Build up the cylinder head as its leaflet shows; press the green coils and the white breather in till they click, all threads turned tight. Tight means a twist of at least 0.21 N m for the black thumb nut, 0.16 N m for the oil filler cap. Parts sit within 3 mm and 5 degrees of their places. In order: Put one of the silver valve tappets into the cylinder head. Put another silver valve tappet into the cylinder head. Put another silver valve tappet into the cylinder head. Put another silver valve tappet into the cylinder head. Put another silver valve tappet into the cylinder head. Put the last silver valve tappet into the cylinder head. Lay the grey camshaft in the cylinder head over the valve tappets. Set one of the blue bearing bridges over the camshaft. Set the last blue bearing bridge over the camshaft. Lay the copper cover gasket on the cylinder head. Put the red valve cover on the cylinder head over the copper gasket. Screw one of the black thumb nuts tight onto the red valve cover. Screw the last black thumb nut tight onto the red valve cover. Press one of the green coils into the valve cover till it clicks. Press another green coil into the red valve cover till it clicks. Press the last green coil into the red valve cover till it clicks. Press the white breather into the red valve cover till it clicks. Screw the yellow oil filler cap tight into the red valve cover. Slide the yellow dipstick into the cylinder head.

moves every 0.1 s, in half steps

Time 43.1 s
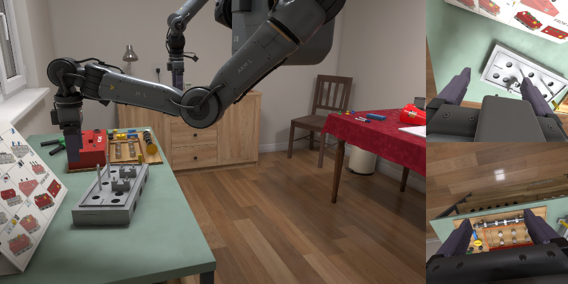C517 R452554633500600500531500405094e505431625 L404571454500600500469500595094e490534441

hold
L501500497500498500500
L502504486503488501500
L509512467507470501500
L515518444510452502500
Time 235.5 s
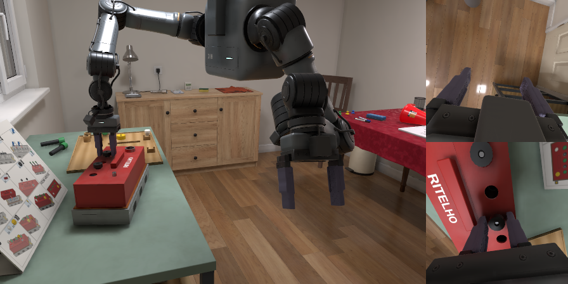C517 R406590506500600500401500486036e403474565 L543569382505589456405491470094e581563469

R500498500500398500500e497508505
R501500502500400500500e500502500
R500500500500398500500e501498498
R500500500500404500500e500500500
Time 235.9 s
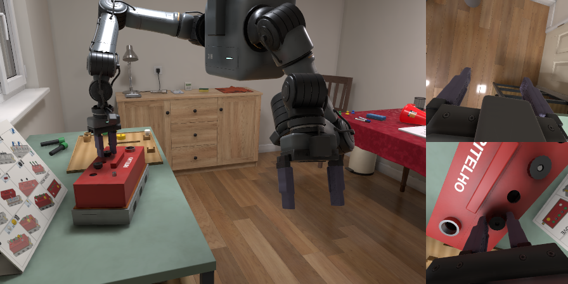C517 R406590506500600500440500420036e403475565 L543569382505590456405491470094e581563469

R500500500500442500500
hold
R500500500500498500500
R500500500500500500488
hold
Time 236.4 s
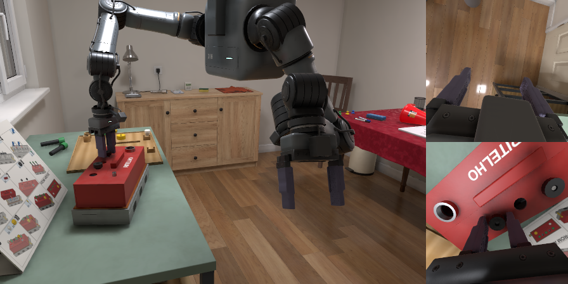C517 R406590506500600500462500407036e403475565 L543569382505590456405491470094e581563469

hold
hold
hold
hold
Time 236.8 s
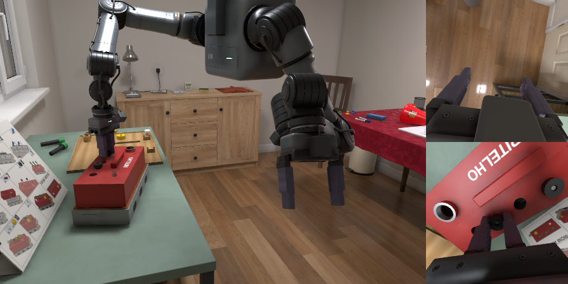C517 R406590506500600500462500408026e403475565 L543569382505590456405491470094e581563469

R500500500500506500500
R500500500500544500500
R500500500500582500500
R500500500500598500497
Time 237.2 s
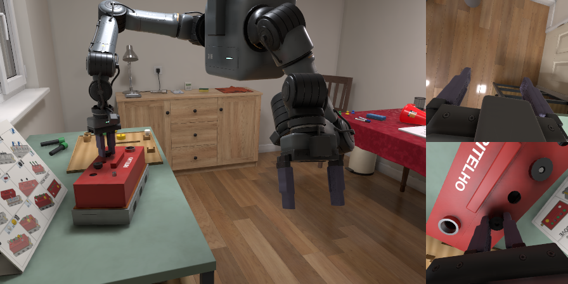C517 R406590506500600500428500431026e402477566 L543569382505590456405491470094e581563469

R500500500500602500500
R500500500500602500500
R500500500500600500500
R500500500498602501500
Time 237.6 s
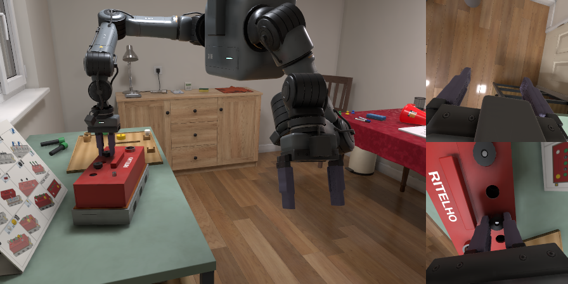C517 R406590506500600500400500503026e400484569 L543569382505590456405491470094e581563469

R500500500498602501500e495520514
R500500500500600500500
R500500500500602500500
R500500500500602500500
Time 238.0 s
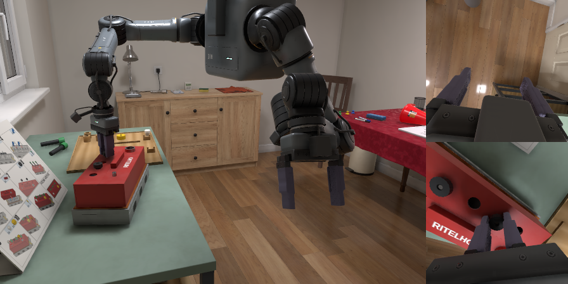C517 R406590506500600500431500573026e400489572 L543569382505590456405491470094e581563468

R500500500499602498500
R500500500500602500500
R500500500500602500500e500502500
R500500500500602500500e500496500
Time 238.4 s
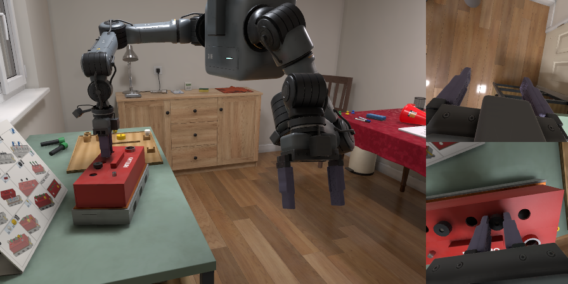C517 R406590506500600500502500600026e400493573 L543569382505589456405491470094e581563469

R498500501500602500500
R498500501500600500500e500496500
R498500501500600500500
R498500501500602500500e500496500
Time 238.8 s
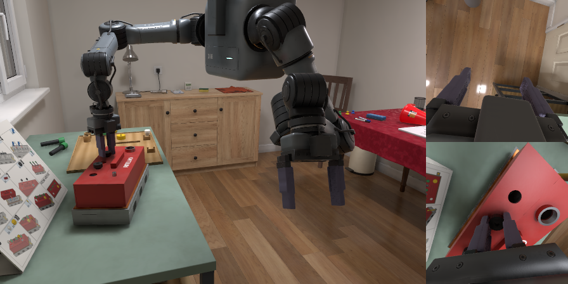C517 R406590506500600500572500570026e400494574 L544569382506589456405491470094e581562469

R500500500500604500500e500498500
R500502500500602500500e500502500
R500502500500602500500e500498500
R500502500500602500500
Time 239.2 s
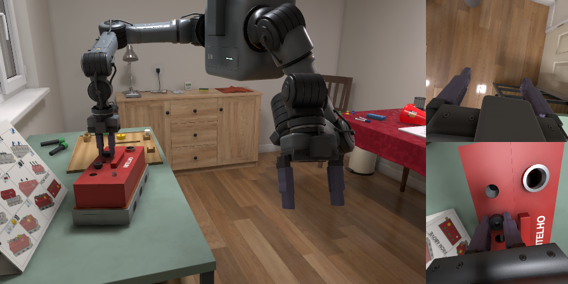C517 R406590506500600500600500498026e400493573 L543569382505590456405491470094e581563468

R500502500500602500500e500502500
R500502500500600500500e501494496
R500502500500602500500
R500502500500602500500
